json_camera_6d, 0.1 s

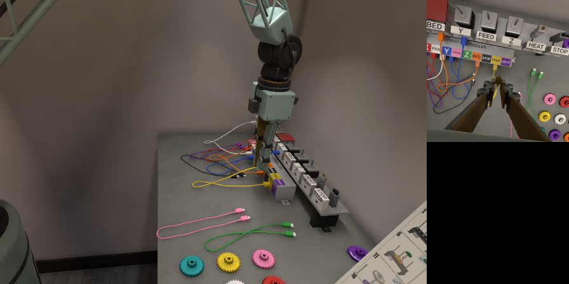R 149 62 881, -7 89 45, 22 45 -87, 15. Base. Camera 573, 8 -89 -45
{"arm": {"position": [0.149, 0.062, 0.881], "rotation": [0.973, -0.036, 0.226, 0.218, 0.451, -0.865], "gripper": 0.015}, "base": [0.000, 0.000, 0.000]}

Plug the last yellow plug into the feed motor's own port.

{"arm": {"position": [0.185, 0.052, 0.922], "rotation": [0.982, -0.027, 0.185, 0.176, 0.458, -0.871], "gripper": 0.000}, "base": [0.000, 0.000, 0.000]}
